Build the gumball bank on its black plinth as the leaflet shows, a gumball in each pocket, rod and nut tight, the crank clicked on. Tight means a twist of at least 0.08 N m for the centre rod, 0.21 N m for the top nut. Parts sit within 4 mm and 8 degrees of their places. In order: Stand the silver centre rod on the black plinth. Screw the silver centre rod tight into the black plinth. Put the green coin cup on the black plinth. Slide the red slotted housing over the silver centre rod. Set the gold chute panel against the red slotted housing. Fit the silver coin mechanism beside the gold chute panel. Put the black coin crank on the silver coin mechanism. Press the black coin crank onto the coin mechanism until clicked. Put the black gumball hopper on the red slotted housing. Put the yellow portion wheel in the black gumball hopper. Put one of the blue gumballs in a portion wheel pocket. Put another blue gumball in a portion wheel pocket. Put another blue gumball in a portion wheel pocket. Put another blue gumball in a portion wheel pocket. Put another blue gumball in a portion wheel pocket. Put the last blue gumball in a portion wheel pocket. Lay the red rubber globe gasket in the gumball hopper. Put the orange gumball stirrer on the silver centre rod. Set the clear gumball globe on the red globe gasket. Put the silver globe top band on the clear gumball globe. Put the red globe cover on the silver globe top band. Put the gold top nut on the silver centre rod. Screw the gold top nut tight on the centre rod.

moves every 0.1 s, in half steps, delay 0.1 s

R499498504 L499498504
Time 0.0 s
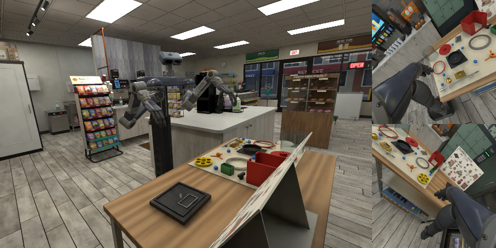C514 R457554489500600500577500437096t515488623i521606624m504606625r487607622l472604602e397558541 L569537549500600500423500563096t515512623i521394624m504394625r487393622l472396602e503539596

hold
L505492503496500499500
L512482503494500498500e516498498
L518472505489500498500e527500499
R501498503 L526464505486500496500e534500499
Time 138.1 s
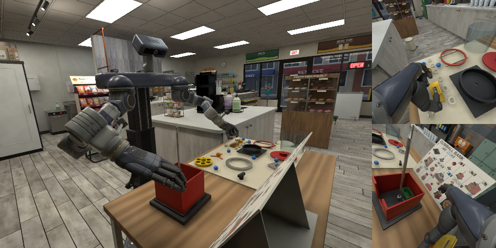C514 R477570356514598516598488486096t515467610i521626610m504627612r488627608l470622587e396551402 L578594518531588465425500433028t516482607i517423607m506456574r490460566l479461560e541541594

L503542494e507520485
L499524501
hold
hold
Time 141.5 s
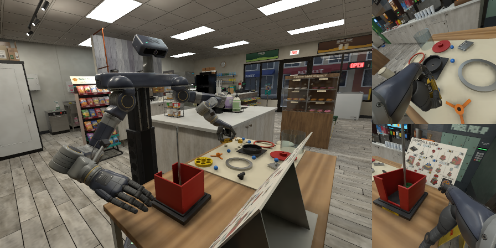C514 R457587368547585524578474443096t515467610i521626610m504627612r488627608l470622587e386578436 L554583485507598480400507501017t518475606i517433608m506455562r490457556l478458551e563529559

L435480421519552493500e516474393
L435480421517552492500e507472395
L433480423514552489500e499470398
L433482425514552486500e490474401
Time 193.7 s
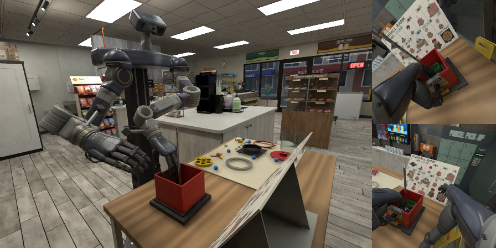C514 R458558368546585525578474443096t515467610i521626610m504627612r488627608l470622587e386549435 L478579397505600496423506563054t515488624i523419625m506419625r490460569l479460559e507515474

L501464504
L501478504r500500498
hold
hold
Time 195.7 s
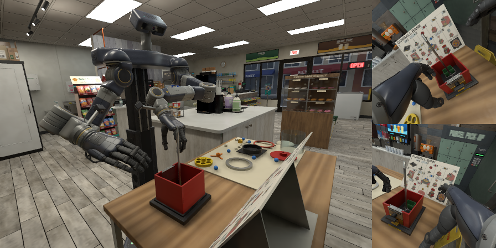C514 R458558368546585525578474443096t515467610i521626610m504627612r488627608l470622587e386549435 L484562409500599487425508566082t515502625i523402623m506408624r489461576l479462565e527512481

Lt501533483i498468484m498464485r497421535l492439538
Lt498519487m498478489r499421507l490420508
Lt500507493m499489493l492440486
Lt500503497l499474484
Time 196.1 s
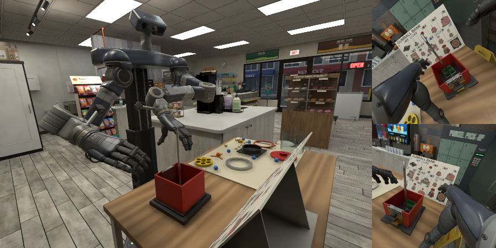C514 R457558368546585525578474443096t515467610i521626610m504627612r488627608l470622587e386549435 L484562409500599487425508566096t514535608i521370607m504372610r487374608l469385594e527512481

Lr500495497l501492492
R500498503 Lt500501499l501495494e494516503
Lr500499499e488542511
Le483556517
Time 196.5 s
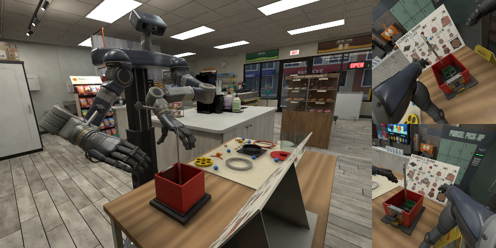C514 R458558368546585525578474443096t515467610i521626610m504627612r488627608l470622587e386549435 L484562409500599487425508566096t515536606i521370607m504370608r488369605l469376584e526517482

Le480558519
Le474558519
Le470556521
Le467552521
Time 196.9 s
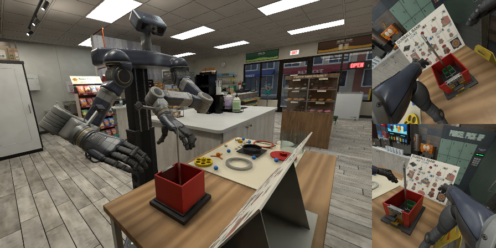C514 R458558368546585525578474443096t515467610i521626610m504627612r488627608l470622587e386549435 L484562409500599488425508566096t515537606i521370607m504370608r488369604l469375583e520529487

Le464548521
Le461544521
Le460540519
Le459536518
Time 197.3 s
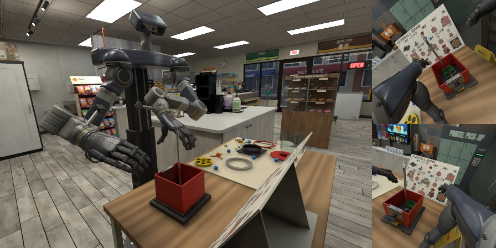C514 R458558368546585525578474443096t515467610i521626610m504627612r488627608l470622587e386549435 L484562409500599487425508566096t515537606i521370607m504370608r488369604l469375583e512539491

Le457532519
Le456528518
L505500511t500496504i500506505m500505505r500505505l501504505e460530525
L532506542499502501500t500488510i500512510m500512510r500512510l503509511e485544551
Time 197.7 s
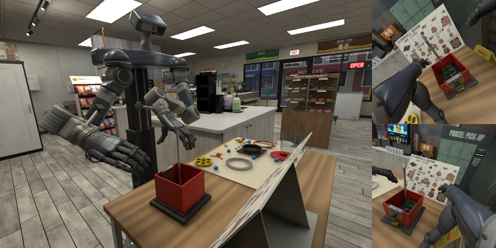C514 R458558368546585525578474443096t515467610i521626610m504627612r488627608l470622587e386549435 L485562410500599488425508566096t515536607i521371608m504371609r488370606l470376584e502546496

L558512572t500493506i500502501m500501500r500506505l502504505
L571512585t500488507i499506503m500503500r500505503l501504504
L569510583t500500499i500504503m500504503r500503502l500503503
L567510580t500501499i500503503m500503504
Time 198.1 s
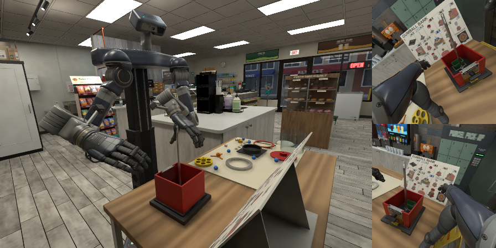C514 R458558368546585525578474443096t515467610i521626610m504627612r488627608l470622587e386549435 L499565426499599487426508566096t515524616i521380614m504378614r488379613l471383592e505557514

L568510579i500502502m500503503
L568512579m500502502
L568512582t500499501
L568510582
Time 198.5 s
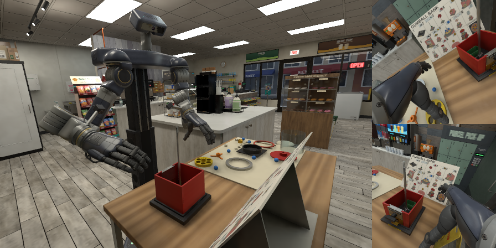C514 R457558368546585525578474443096t515467610i521626610m504627612r488627608l470622587e386549435 L514567444499599487426508567096t515527614i521382616m504381618r488381614l471385594e501563534

L569510580t500499501m500501500
L571510579t500498501i500503501m500502500
L571510579t500487505i500508503m500505501
L572508578497500500500t500499500i500499500m500499500
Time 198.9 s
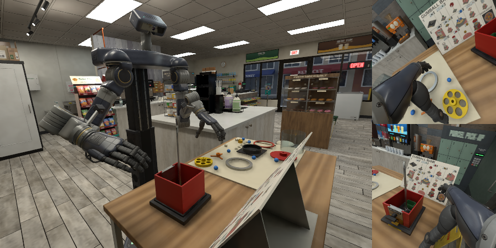C514 R458558368546585525578474443096t515467610i521626610m504627612r488627608l470622587e386549435 L529570461499599487426508567096t515522617i521385618m504383618r488381614l471385594e489564548

L575506575i500497499m500498500
L579502571499500501500
L584498566
L588496562499502501500t500501500
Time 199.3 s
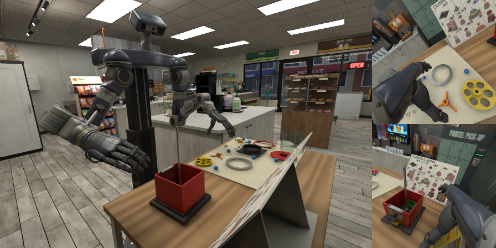C514 R457558368546585525578474443096t515467610i521626610m504627612r488627608l470622587e386549435 L547570477498599485426508567096t515524616i521383617m504382618r488381614l471385594e483564549

L590494558497504503500
L591490554499504504500
L594486551497502506500
L595484547497502506500
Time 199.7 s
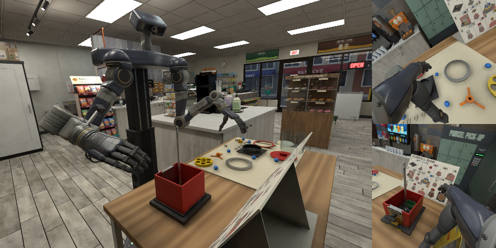C514 R458558368546585525578474443096t515467610i521626610m504627612r488627608l470622587e386549435 L567568488494598483427507568096t515524616i521382617m504382618r488381614l471385594e495564541

L597482543498504507500
L597482540498504507500
L594486540498504507500
L581498535500504506500
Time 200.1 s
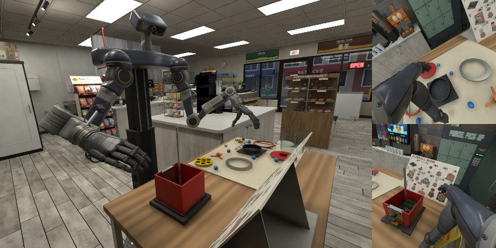C514 R458558368546585525578474443096t515467610i521626610m504627612r488627608l470622587e386549435 L588565497487598482430504571096t515524616i521382617m504382618r488381614l471385594e516559537

L566516528499502504500
L541542519
L518558510
L504560504
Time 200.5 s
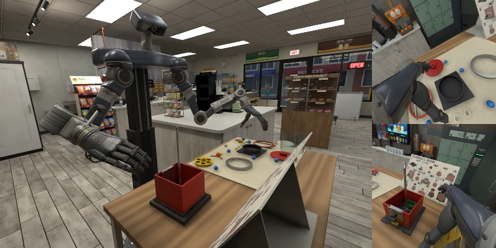C514 R458558368546585525578474443096t515467610i521626610m504627612r488627608l470622587e386549435 L599573501485597482430502572096t515524616i521382617m504382618r488381614l471385594e521557537

L499550501
L499528501500500500500
L499510501
hold
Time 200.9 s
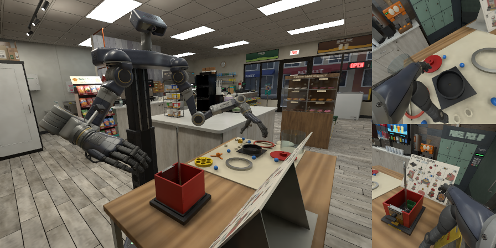C514 R458558368546585525578474443096t515467610i521626610m504627612r488627608l470622587e386549435 L599580501485597482430502572096t515524616i521382617m504382618r488381614l471385594e519558537

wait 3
L499498501
L497498500
hold
hold
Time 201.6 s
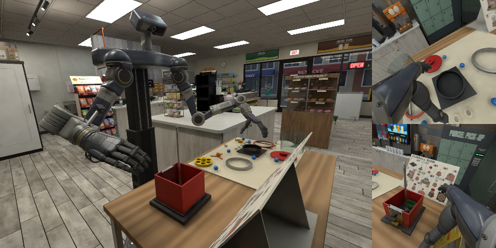C514 R458558368546585525578474443096t515467610i521626610m504627612r488627608l470622587e386549435 L598580501485597482430502572096t515524616i521382617m504382618r488381614l471385594e519559537

L499502501
L496512493
L493526482
L492538474
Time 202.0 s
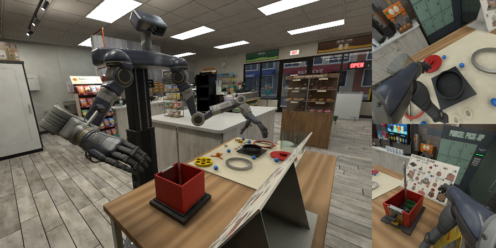C514 R458558368546585525578474443096t515467610i521626610m504627612r488627608l470622587e386549435 L598582499485597482430502572096t515524616i521382617m504382618r488381614l471385594e517559537

L491544470
L492544474
L495544483
L497540491
